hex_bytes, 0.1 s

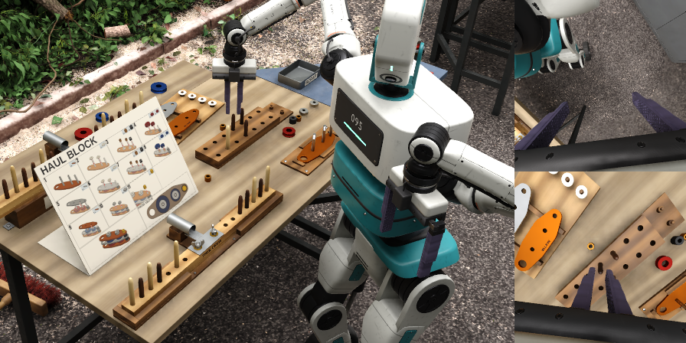R -17 1214 1876, 1 100 0, 100 -1 2, 22. L 343 997 1055, 0 100 0, 40 0 -92, 128. Base. Camera 1319, 3 61 79, 100 -5 0

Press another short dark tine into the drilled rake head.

7FB80288B800800800D4D800800800800800800000800800800
